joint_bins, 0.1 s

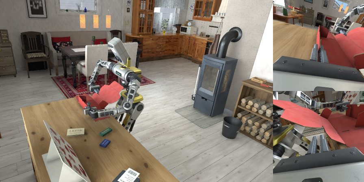R joints 24 85 -73 112 -7 58 -136, 251 -202 872, 1 99 -14, 100 -1 0, 12. L joints 42 35 -50 68 -43 69 -94, 494 88 885, -3 -99 -14, -100 3 0, 6. Torso joints 386. Base. Camera 1054 1671 1795, -53 -75 -40, -83 55 6

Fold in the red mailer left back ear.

133 122 131 123 124 129 137 120 128 128 128 127 128 128 128 0 128 128 128 128
